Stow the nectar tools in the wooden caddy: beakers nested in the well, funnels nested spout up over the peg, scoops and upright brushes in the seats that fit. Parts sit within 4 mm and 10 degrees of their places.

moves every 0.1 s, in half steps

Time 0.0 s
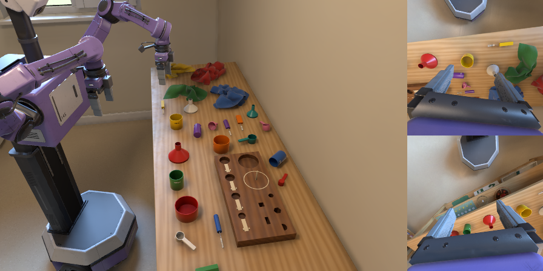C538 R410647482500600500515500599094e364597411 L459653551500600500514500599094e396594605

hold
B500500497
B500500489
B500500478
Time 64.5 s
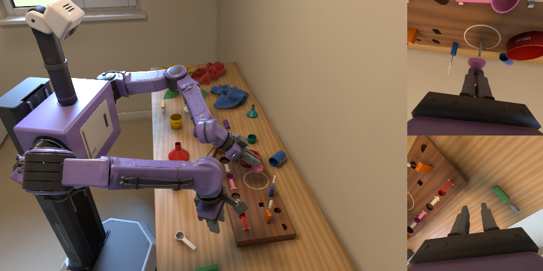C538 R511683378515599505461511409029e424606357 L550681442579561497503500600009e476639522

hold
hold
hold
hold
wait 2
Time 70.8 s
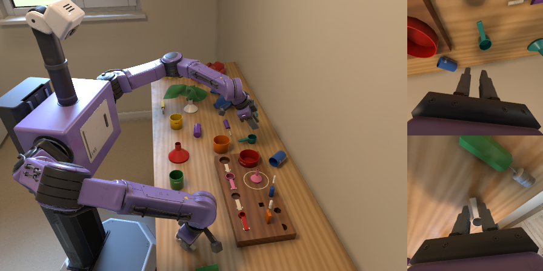C538 R488710381479596516439500421026e429615355 L556681500551585513513478597023e469637552

hold
R500500500500500500474
hold
hold
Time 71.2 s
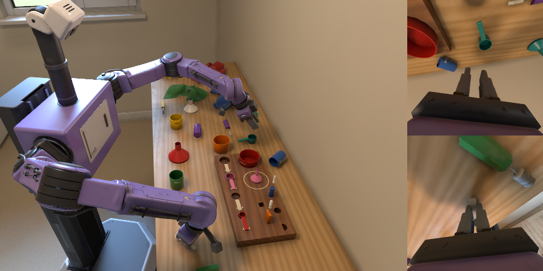C538 R488710381479596516439500421012e429615355 L557681500551585513513478597023e469637552

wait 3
R509474508498506498500
R523450520496512497500
R548436540493524495500
R570440558489534494500
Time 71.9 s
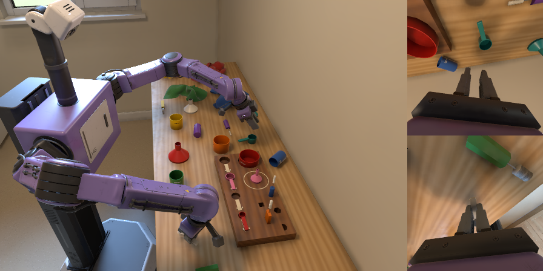C538 R492704384481597515435499424012e429613357 L556681499551585513512478597023e469637552

R584452570487542494500
R591462574487546492500
R593468574487546490500
R591472574485548490500
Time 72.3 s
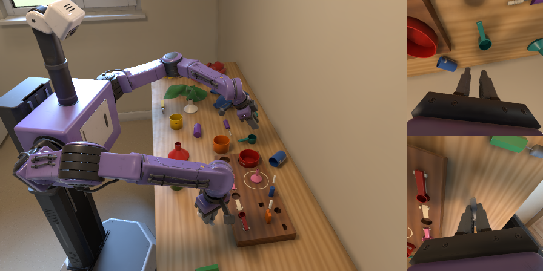C538 R506697396488599511418497443012e437611369 L557682500551585513512478597023e469637552

R591474574485548490500
R589480573485548490500
R590490571485546490500
R583502564487542490500
